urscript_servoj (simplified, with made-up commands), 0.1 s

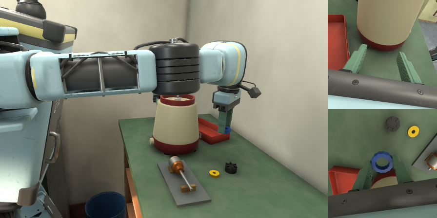R joints 109 13 -97 58 -83 88 -86, 597 -102 123, 0 0 -100, -76 -65 0, 39. L joints 75 53 -68 87 -46 66 -80, 492 189 94, -6 -88 -47, -100 8 -1, 60. Torso joints 490. Base. Camera 221 -726 399, 25 92 -30, 97 -25 3
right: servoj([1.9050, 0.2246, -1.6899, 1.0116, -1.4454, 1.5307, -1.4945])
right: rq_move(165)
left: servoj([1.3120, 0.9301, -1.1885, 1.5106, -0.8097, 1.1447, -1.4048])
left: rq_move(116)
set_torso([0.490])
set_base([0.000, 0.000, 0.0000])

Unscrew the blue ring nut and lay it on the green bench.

right: servoj([1.8275, 0.2166, -1.7236, 1.0010, -1.4808, 1.4479, -1.1818])
right: rq_move(187)
set_base([0.000, 0.000, 0.0001])
